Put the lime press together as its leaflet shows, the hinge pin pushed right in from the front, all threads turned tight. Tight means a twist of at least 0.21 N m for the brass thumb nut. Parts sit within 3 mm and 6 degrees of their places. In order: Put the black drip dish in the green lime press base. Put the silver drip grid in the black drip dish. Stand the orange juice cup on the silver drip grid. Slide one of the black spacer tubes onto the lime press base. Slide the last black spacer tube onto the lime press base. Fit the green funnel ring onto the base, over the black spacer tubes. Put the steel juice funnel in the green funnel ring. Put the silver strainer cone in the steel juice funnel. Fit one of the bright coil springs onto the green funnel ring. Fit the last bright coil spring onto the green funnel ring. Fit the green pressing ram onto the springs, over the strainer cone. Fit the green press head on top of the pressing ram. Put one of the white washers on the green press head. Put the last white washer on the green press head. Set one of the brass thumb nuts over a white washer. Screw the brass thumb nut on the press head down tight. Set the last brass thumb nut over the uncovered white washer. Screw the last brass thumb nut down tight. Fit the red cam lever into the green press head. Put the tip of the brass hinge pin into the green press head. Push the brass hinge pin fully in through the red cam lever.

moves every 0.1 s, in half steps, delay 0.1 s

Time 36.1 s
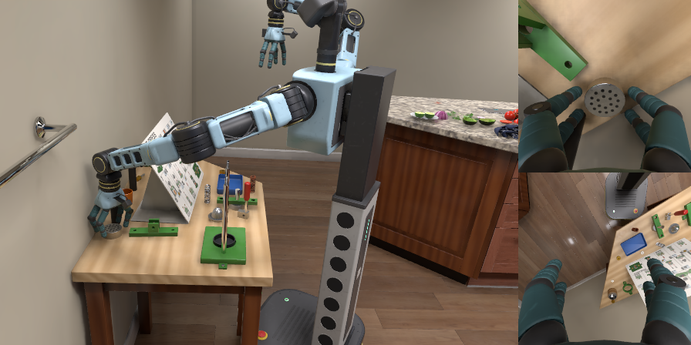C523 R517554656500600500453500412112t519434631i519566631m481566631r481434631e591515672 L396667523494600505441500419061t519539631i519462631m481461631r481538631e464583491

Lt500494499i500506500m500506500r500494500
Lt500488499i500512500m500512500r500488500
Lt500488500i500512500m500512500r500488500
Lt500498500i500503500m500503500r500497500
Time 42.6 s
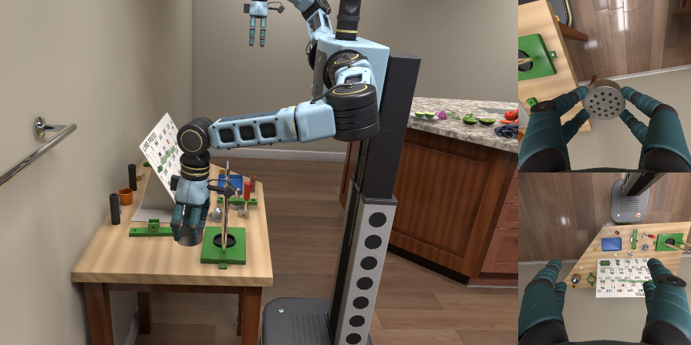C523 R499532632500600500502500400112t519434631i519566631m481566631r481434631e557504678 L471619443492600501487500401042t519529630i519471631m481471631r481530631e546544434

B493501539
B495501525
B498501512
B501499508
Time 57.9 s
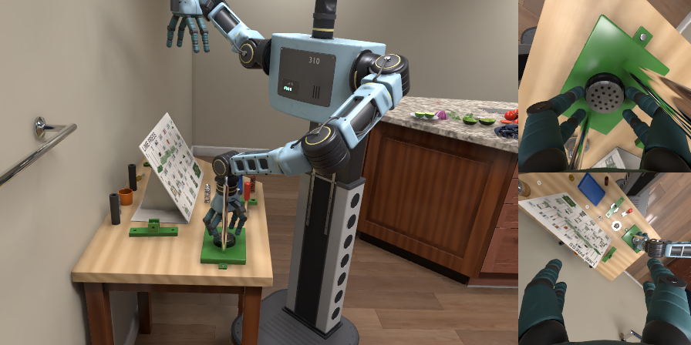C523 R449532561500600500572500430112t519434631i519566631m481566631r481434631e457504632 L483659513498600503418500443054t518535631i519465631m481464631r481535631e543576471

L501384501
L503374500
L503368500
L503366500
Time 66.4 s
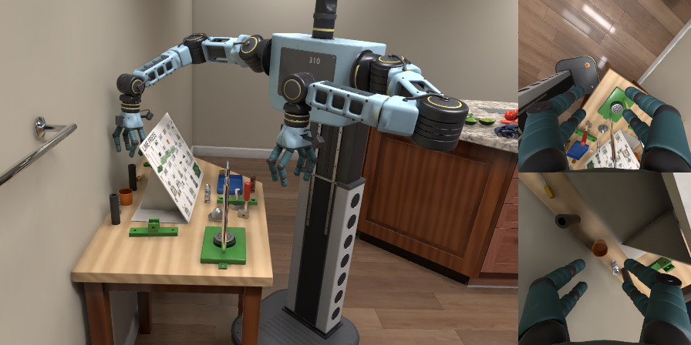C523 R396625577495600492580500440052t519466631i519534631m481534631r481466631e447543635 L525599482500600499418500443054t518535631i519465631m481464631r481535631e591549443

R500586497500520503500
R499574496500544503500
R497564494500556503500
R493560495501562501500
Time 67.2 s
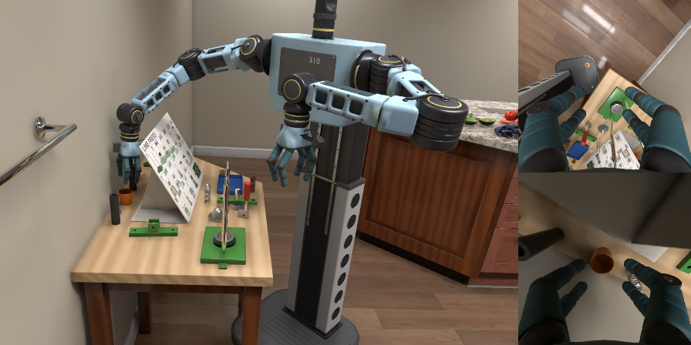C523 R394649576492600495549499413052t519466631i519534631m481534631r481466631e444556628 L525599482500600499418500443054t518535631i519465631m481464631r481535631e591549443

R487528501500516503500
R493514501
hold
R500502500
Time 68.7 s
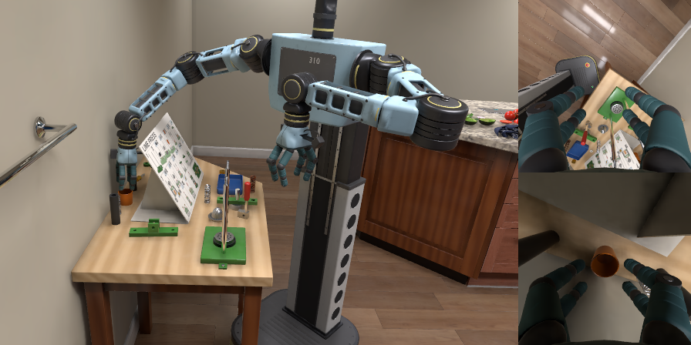C523 R391654576491599496541500409052t519466631i519534631m481534631r481466631e443558624 L525599482500600499418500443054t518535631i519465631m481464631r481535631e591549443

Re485474484
Re484474480
Re485474481
Re484470477
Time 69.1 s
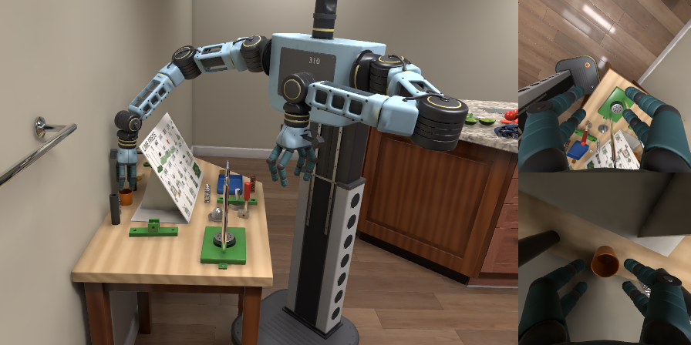C523 R391654576490599496541500409052t519466631i519534631m481534631r481466631e440553622 L525599482500600499418500443054t518535631i519465631m481464631r481535631e591549443

hold
Re489478483
hold
hold
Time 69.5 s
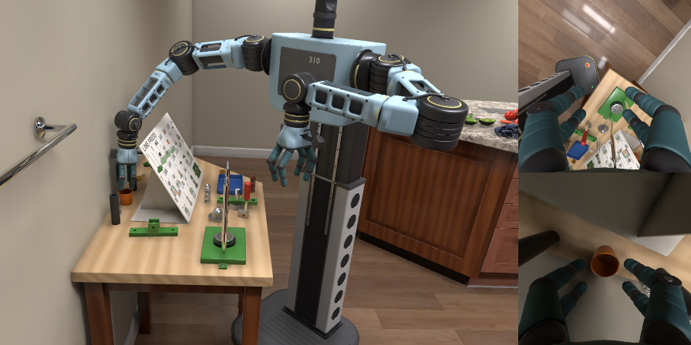C523 R391654576491599496541500409052t519466631i519534631m481534631r481466631e438549619 L525599482500600499418500443054t518535631i519465631m481464631r481535631e591549443

hold
hold
hold
R503502500
R501520499501500499500
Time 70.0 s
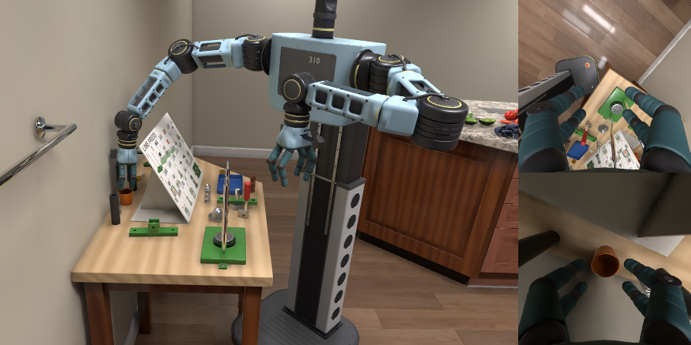C523 R391654576491599496541500409052t519466631i519534631m481534631r481466631e438548618 L525599482500600500418500443054t518535631i519465631m481464631r481535631e591549443

R499540496
R499554496
R500554497
R501538499
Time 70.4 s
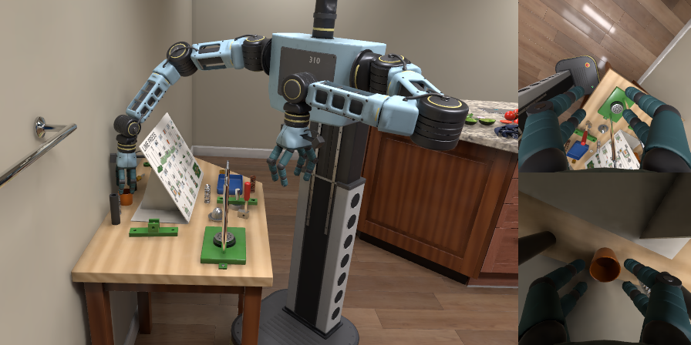C523 R391659575491600496541500409052t519466631i519534631m481534631r481466631e437551615 L525599482500600499418500442054t518535631i519465631m481464631r481535631e591549443

hold
hold
Rt500506500i500494500m500494500r500506500
Rt500512500i500488500m500488500r500512500
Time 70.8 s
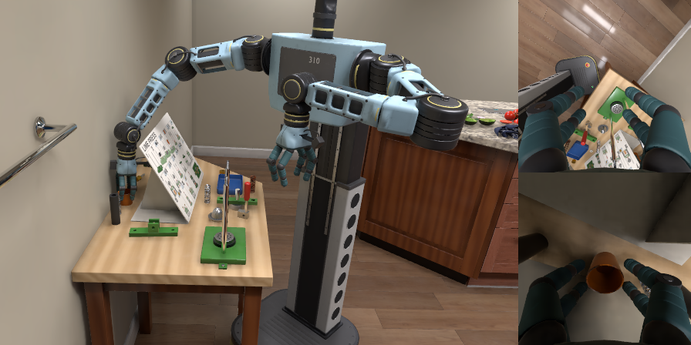C523 R391664575491600496541500409052t519466631i519534631m481534631r481466631e437554612 L525599482500600499418500443054t518535631i519465631m481464631r481535631e591549443

Rt500512500i500488500m500488500r500512500
R503498500t500501500i500498500m500498500r500502500
Rt500503499i500494498m500494498r500506498
Rt500507498i500489497m500489497r500511497
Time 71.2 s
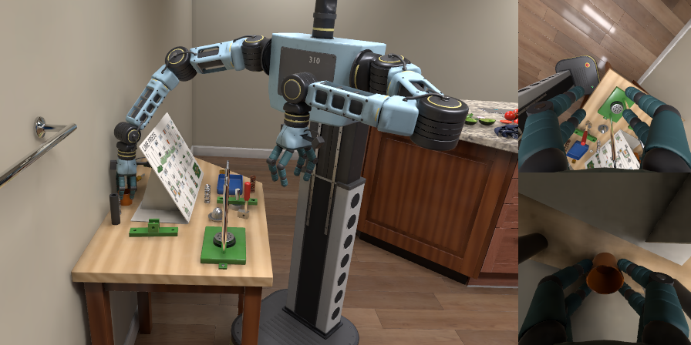C523 R391664575491600496541500409033t519476631i519525631m481525631r481475631e437554612 L525599482500600500418500443054t518535631i519465631m481464631r481535631e591549443

Rt500509497i500487496m500487496r500513496
Rt500507498
hold
hold
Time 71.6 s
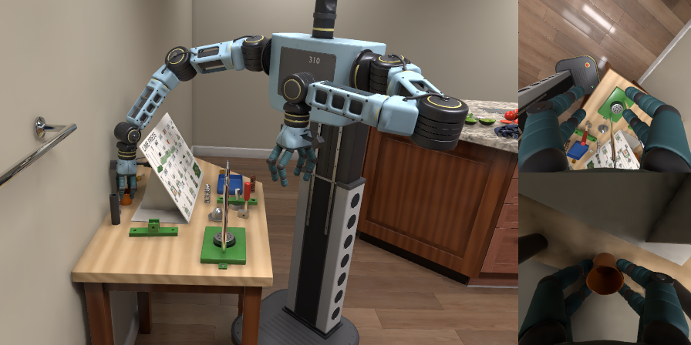C523 R391664575491600496541500409030t519478630i519523630m481523630r481477630e437554612 L525599482500600500418500443054t518535631i519465631m481464631r481535631e591549443

R510486499500498500500
R517474501500492500500
R525458501500480500500
R531446501500466500500
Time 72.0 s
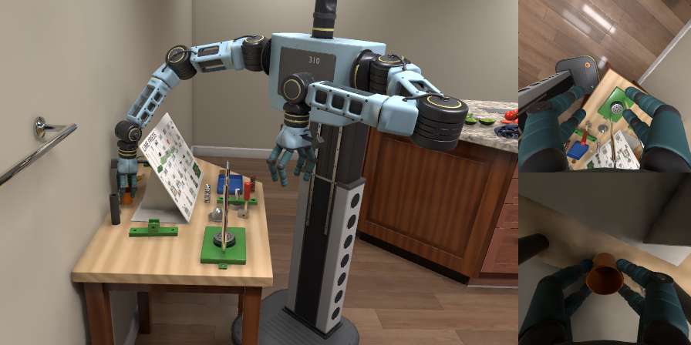C523 R392662575491600496542500409030t519478630i519523630m481523630r481477630e437553613 L525599482500600500418500443054t518535631i519465631m481464631r481535631e591549443

R530440500500452500500
R527436500500442500500
R520426501500438500500
R514414501500436500500
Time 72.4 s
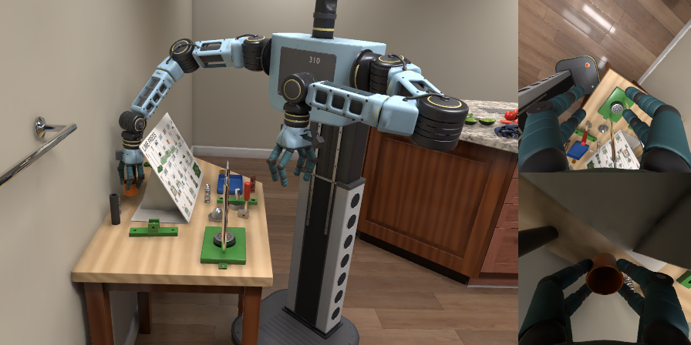C523 R396653575492600494563501423030t519478630i519523630m481523630r481477630e439548620 L525599482500600500418500443054t518535631i519465631m481464631r481535631e591549443

R508402500499436499500
R506396500499438499500
R503394500501448499500
R501394499500462500500
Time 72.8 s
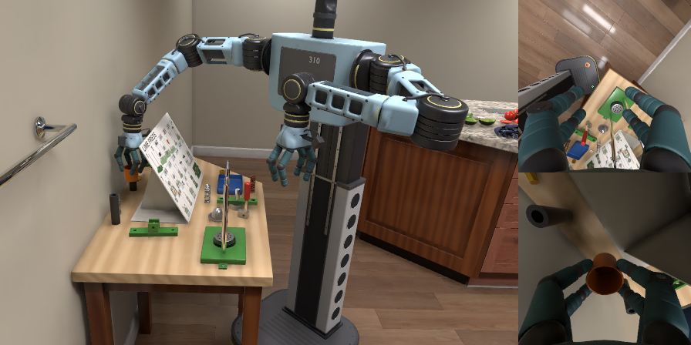C523 R397638575494599492586500448030t519478630i519523630m481523630r481477630e443544629 L525599482500600500418500443054t518535631i519465631m481464631r481535631e591549443

R503406500501476499500
R501418501
R503426500
R503424500
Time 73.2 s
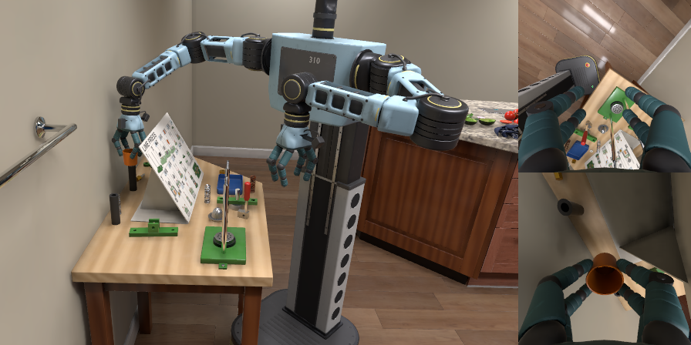C523 R397624575496600491592501460030t519478630i519523630m481523630r481477630e446542634 L525599482500600500418500443054t518535631i519465631m481464631r481535631e591549443

R503406497500496500500
R506388497501492499500
R517380489501484499500
R531384480501478499500
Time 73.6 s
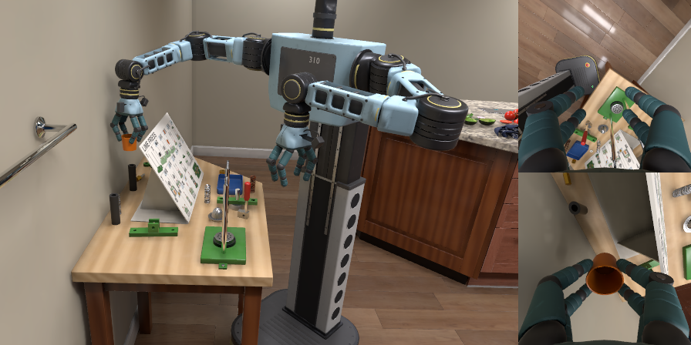C523 R397609575496600491593500463030t519478630i519523630m481523630r481477630e448540637 L525599482500600500418500443054t518535631i519465631m481464631r481535631e591549443

R552396462501474499500
R573412449504470499500
R593432433504468499500
R609450424504466499500
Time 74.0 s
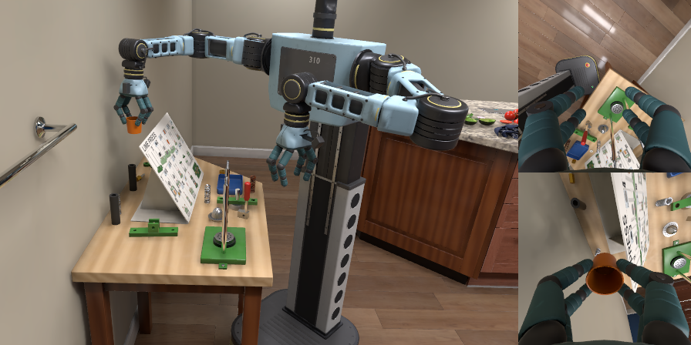C523 R405593569497600492597501476030t519478630i519523630m481523630r481477630e449539638 L525599482500600499418500443054t518535631i519465631m481464631r481535631e591549443

R619468414503466497500
R625480412503464497500
R628490409503464497500e461482443 Le499500499
R624494413503466497500
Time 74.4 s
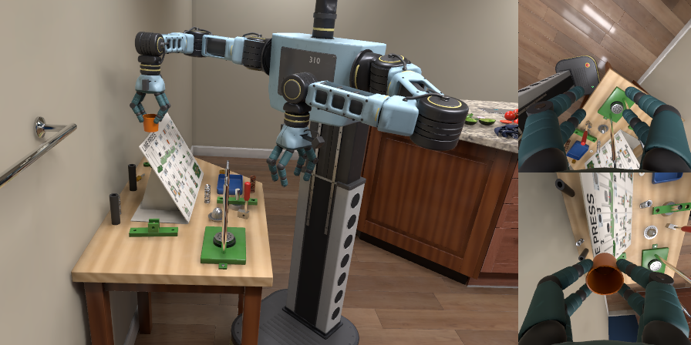C523 R423588556499600494600501494030t519478630i519523630m481523630r481477630e446538634 L525599482500600499418500443054t518535631i519465631m481464631r481535631e591549443

R592496437501474499500
R555498465
R526498487
hold
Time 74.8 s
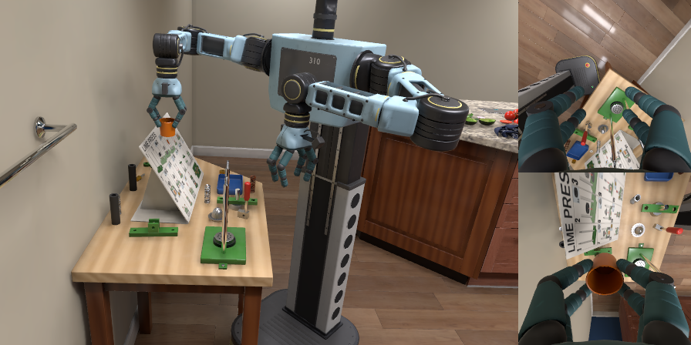C523 R436588547500600495600501507030t519478630i519523630m481523630r481477630e441535626 L526599482500600500418500443054t518535631i519465631m481464631r481535631e591549443

hold
hold
hold
hold
hold
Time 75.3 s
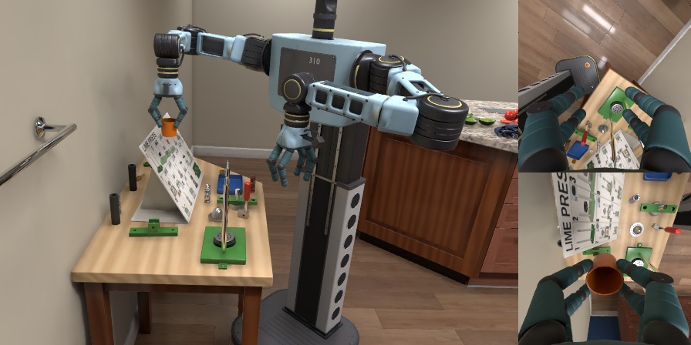C523 R437588547500600495600500508030t519478630i519523630m481523630r481477630e441535626 L525599482500600500418500443054t518535631i519465631m481464631r481535631e591549443

R501500499
hold
hold
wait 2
R541496473501490501500
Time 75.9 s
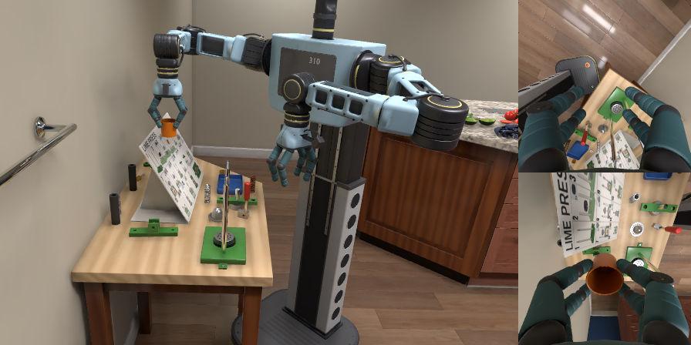C523 R436588546500600495600500508030t519478630i519523630m481523630r481477630e441535626 L525599482500600500418500443054t518535631i519465631m481464631r481535631e591549443

R579496447503478500500
R611494422504470502500
R624494413503466500500
R627494410503464500500e471468366
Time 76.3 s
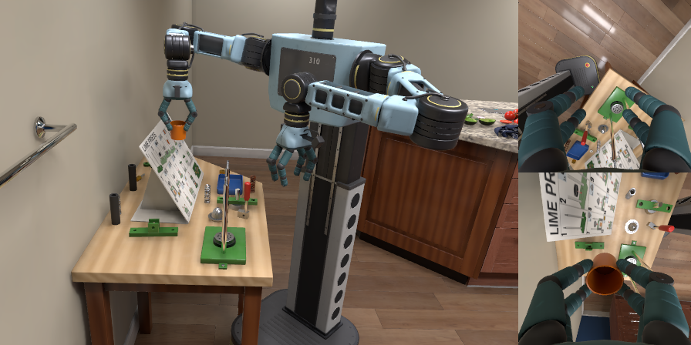C523 R447587538500600496598501518030t519478630i519523630m481523630r481477630e437533618 L525599482500600499418500443054t518535631i519465631m481464631r481535631e591549443

R628496412503464500500e480466358
R627504413503464500500
R625512414501466499500
R614526422501468499500
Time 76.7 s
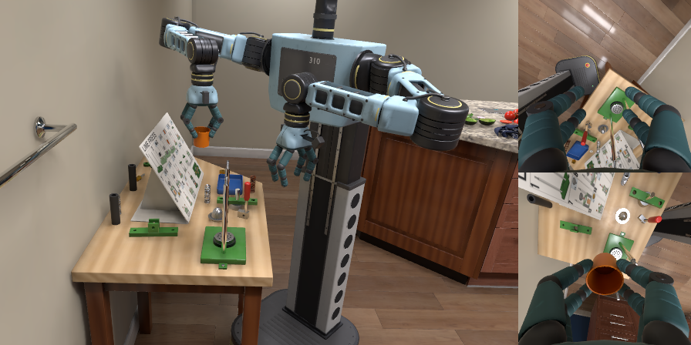C523 R466587524500600499593501537030t519478630i519523630m481523630r481477630e433528597 L526599482500600499418500443054t518535631i519465631m481464631r481535631e591549443

R599542433500470500500
R576562449500472500500
R554582464500474500500
R532602479
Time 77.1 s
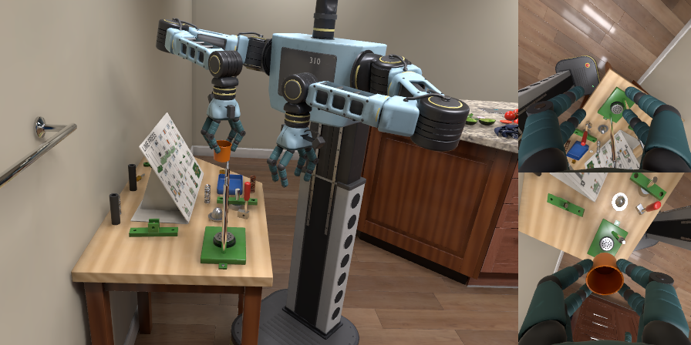C523 R481594514500600500586500551030t519478630i519523630m481523630r481477630e436529576 L526599482500600500418500443054t518535631i519465631m481464631r481535631e591549443

R516620491499488499500e507552466
R507632499e504558475
R503638503e506562480
R500640503e509568481
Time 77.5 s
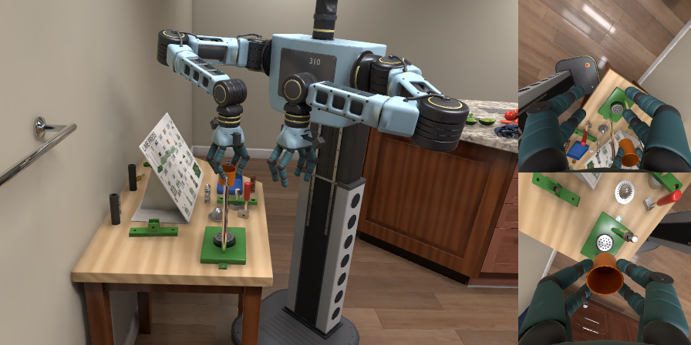C523 R484613511500600501582499557030t519478630i519523630m481523630r481477630e437536568 L526599482500600500418500443054t518535631i519465631m481464631r481535631e591549443

R498642504e514570479
R498638504
R500630506
R500614506
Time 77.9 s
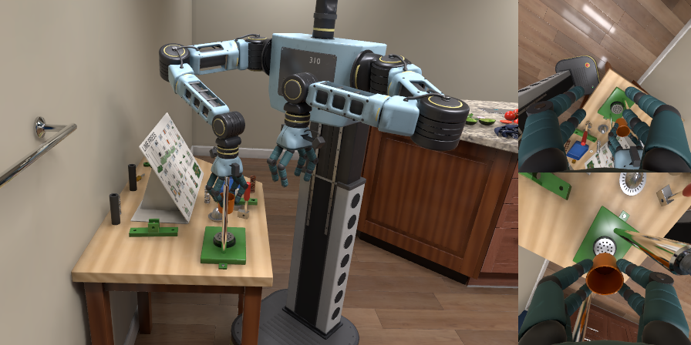C523 R484634511501600501582499557030t519478630i519523630m481523630r481477630e439546565 L526599482500600500418500442054t518535631i519465631m481464631r481535631e591549443

R498594504
R500568503
R499544501
R500524503
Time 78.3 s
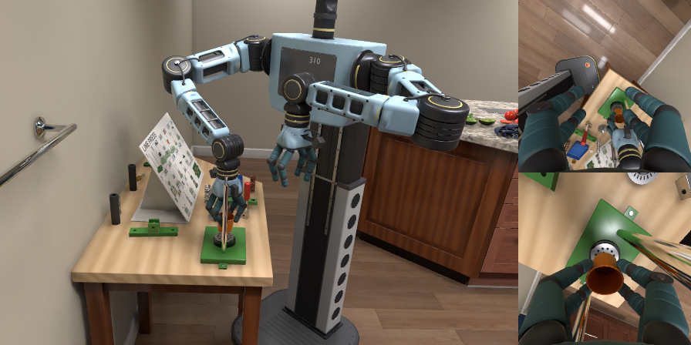C523 R484649512501600501582499557030t519478630i519523630m481523630r481477630e442555563 L526599482500600500418500443054t518535631i519465631m481464631r481535631e591549443

R500512503499500501500
hold
hold
hold
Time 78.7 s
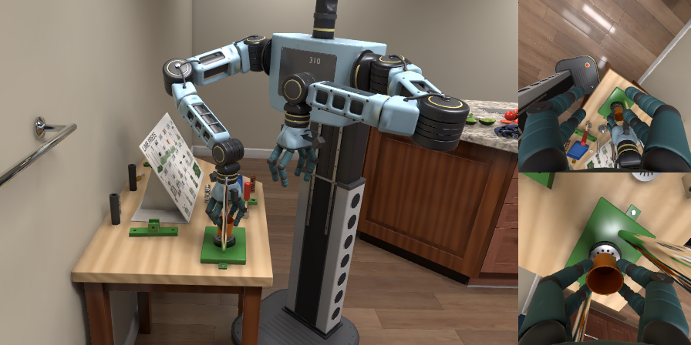C523 R484651512500600500582500557030t519478630i519523630m481523630r481477630e442557563 L526599482500600500418500443054t518535631i519465631m481464631r481535631e591549443

hold
hold
R500498503
R498498504
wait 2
Ri501489497m501489497r501511497
hold
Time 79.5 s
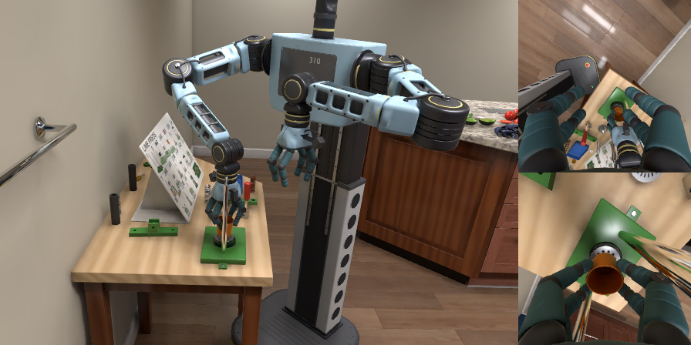C523 R484651512500600500582500557030t519478630i519523630m481523630r481477630e442557563 L526599482500600500418500443054t518535631i519465631m481464631r481535631e591549443

Ri501489497m501489497r501511497
Ri501489497m501489497r501511497
R501502504499500499500i501489497m501489497r501511497
R501510507496500498500i501489497m501489497r501511497
R500516508494500497500i501489497m501489497r501511497
R500522508i501488497m501489497r501511497
R500520506t500503500i501494499m501494499r501505499
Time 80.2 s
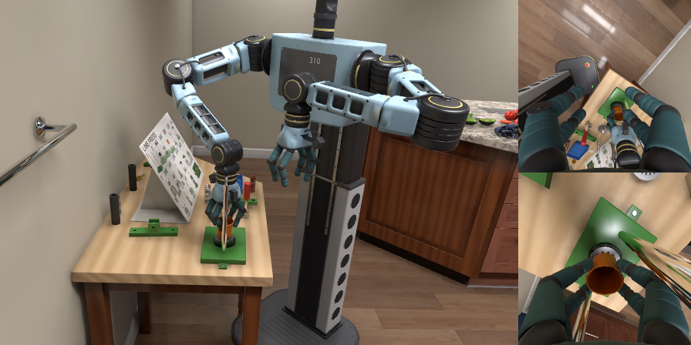C523 R484652512501600498582500557030t519478630i519523630m481523630r481477630e442558564 L526599482500600500418500443054t518535631i519465631m481464631r481535631e591549443

Rt500501500i500501500m500501500r500501500
Rt500498500i500502500m500502500r500498500
Rt500496500i500504500m500504500r500496500
Rt500494500i500505500m500505500r500494500
